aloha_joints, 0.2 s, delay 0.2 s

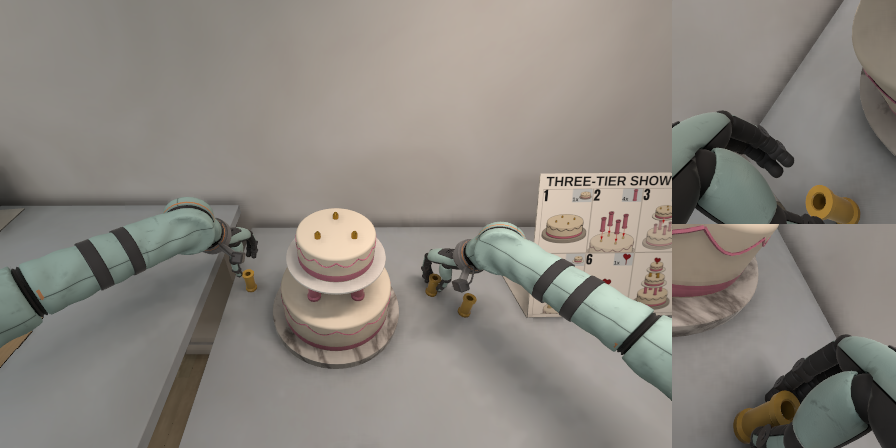R joints 63 48 -47 72 82 -59 16, 668 -217 35, 0 0 -100, 86 51 0, 17, tips 12 21 105, 18 52 106, 4 49 106. L joints 76 53 -63 78 76 -61 50, 679 197 84, 0 0 -100, -97 25 0, 44, tips 13 -11 105, 17 -67 106, 4 -68 105. Torso joints 162. Base. Head 0 25. Camera 212 0 566, 78 0 -63, 0 -100 0
[1.331, 0.918, -1.099, 1.364, 1.332, -1.058, 0.864, 0.55, 0.013, -0.011, 0.105, 0.017, -0.067, 0.106, 0.004, -0.068, 0.105, 1.108, 0.843, -0.828, 1.258, 1.436, -1.022, 0.280, 0.21, 0.012, 0.021, 0.105, 0.018, 0.052, 0.106, 0.004, 0.049, 0.106, 0.162, 0.000, 0.000, 0.000, 0.002, 0.437]

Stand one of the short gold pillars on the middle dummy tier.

[1.330, 0.919, -1.099, 1.365, 1.332, -1.058, 0.865, 0.55, 0.013, -0.011, 0.105, 0.017, -0.067, 0.106, 0.004, -0.068, 0.105, 1.129, 0.867, -0.822, 1.292, 1.456, -1.063, 0.319, 0.00, 0.014, 0.030, 0.103, 0.018, 0.045, 0.104, 0.004, 0.047, 0.105, 0.162, 0.000, 0.000, 0.000, 0.002, 0.437]
